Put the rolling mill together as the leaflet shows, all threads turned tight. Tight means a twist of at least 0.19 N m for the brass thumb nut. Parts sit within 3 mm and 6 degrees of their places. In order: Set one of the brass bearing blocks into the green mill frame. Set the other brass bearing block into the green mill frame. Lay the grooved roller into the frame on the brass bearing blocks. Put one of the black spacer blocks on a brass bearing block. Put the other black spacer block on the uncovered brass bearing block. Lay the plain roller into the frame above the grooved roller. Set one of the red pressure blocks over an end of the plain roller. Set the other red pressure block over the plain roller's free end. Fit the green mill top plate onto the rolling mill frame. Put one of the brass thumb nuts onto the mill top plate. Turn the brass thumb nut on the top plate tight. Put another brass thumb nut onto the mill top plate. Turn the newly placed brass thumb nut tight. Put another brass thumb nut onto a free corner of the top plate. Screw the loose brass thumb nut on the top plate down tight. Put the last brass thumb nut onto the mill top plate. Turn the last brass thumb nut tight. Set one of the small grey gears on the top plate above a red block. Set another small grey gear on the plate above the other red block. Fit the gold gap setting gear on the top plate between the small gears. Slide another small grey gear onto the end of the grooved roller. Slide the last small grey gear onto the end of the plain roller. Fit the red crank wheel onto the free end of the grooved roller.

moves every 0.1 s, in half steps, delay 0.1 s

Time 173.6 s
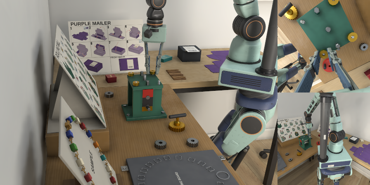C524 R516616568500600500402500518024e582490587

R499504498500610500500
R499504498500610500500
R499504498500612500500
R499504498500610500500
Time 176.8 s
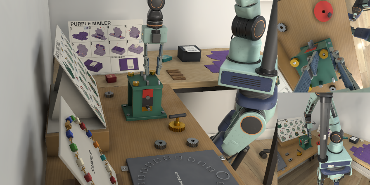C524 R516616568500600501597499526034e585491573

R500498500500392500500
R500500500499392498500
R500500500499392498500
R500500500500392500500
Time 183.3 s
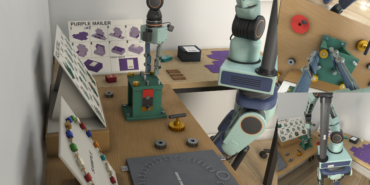C524 R516616568501600500574500432034e586493568

R500500500500412500500
R500500500500398500500
R500500500500394500500
R501500502500394500500
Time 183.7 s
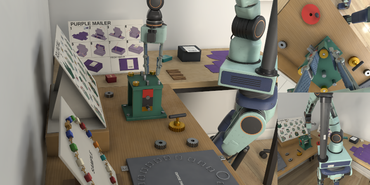C524 R516616568501600501599499485034e585492572

R500500500498390501500
R500498500498390501500
R500500500500392500500
R500500500500394500500
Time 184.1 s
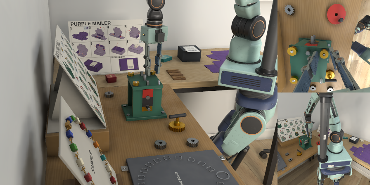C524 R516616568500600501578499563034e585491577

R500500500500392500500
R500500500500390500500
R500500500500392500500
R500500500500392500500e499498509
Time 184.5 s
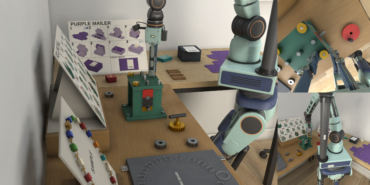C524 R516616568500600501508499600034e584490581

R500500500500392500500
R500500500500392500500
R499500503500390500500
R500500500500392500500
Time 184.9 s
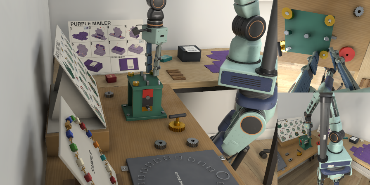C524 R516616568500600500432500574034e583490583

R502500499500392500500
R500500500500390500500
R500500500500390500500
R500500500500392500500
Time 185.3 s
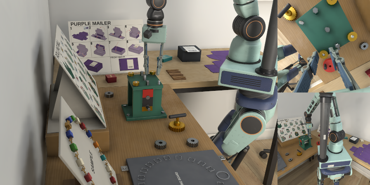C524 R516616568500600500400500500034e582490587

R500500500500392500500
R500500500500392500500
R500500500500396500500
R500500500500402500500
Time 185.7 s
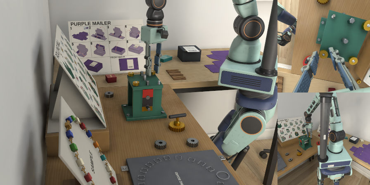C524 R516616568500600499432500426034e581491591

R500500500500428500500
R500500500500468500500
R500500500500492500500
hold
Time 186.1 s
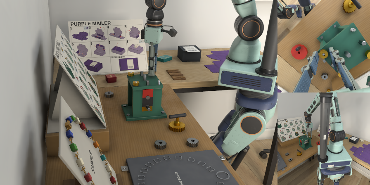C524 R516616568501600500479500402034e580491593

R500500500500500500485
hold
hold
hold
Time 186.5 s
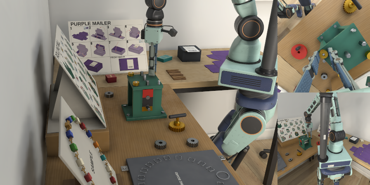C524 R516616568501600500479500402025e580491594

hold
hold
R500500500500522500500
R500500500500560500500e504498483
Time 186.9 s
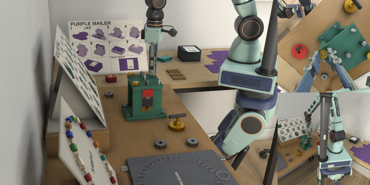C524 R516616568501600500477500403024e580491593

R500500500500588500500
R500500500500600500500
R500500500500608500500
R499500498500610500500
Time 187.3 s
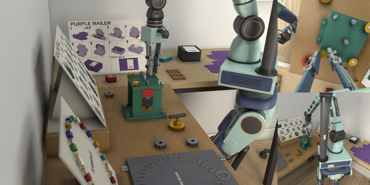C524 R516616568501600500421500438024e581490590

R499500498500608500500
R499500498500608500500
R499500498500608500500
R499500498500608500500
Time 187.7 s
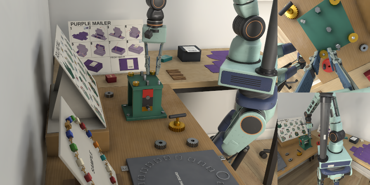C524 R516616568500600500401500517024e582490587

R499500498500606500500
R499500498500606500500e506500478
R499500498500608500500
R497500499500608500500
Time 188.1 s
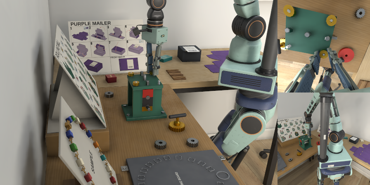C524 R516616568500600500444500583024e583490583

R497500499500610500500
R497500499500608500500
R499500498500608500500
R499500498501608502500
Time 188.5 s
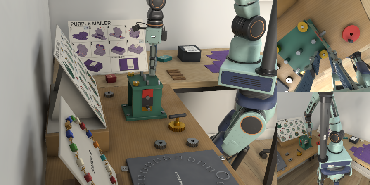C524 R516616568500600500523499597024e584490580

R497500499500608500500
R498500501500606500500
R498500501500608500500e505504474
R498500501500608500500
